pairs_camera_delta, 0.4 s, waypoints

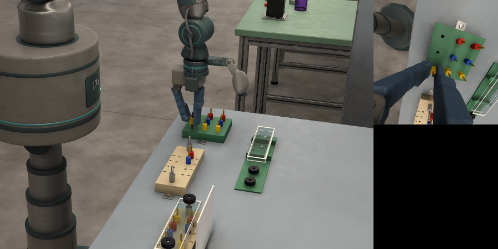R 20 -13 1685, -2 91 42, 97 12 -22, 10. Camera 752, 3 -90 -43

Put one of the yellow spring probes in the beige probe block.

position x=-3 y=-37 z=-57 rotation rx=+0.0 ry=+0.0 rz=+0.1 grip=-3
